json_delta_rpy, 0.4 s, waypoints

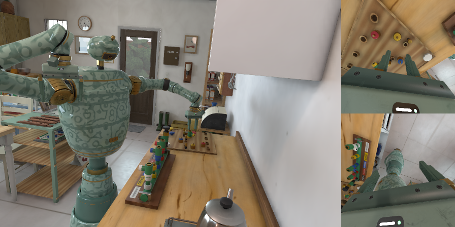R 252 -331 442, 0 0 -100, -50 -87 0, 110. L 356 519 155, 0 0 -100, -56 -83 0, 40. Base. Camera 999 -735 619, -53 80 -26, 82 57 8

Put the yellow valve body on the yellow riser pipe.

{"right": {"position": {"x": 0.0, "y": -0.1, "z": -0.1}}, "left": {"position": {"x": -74.1, "y": 123.8, "z": -30.9}, "rotation": {"roll": 0.1, "pitch": 0.0, "yaw": -7.7}}, "base": {"forward": -0.1, "left": 0.1, "turn_left": 0.0}}
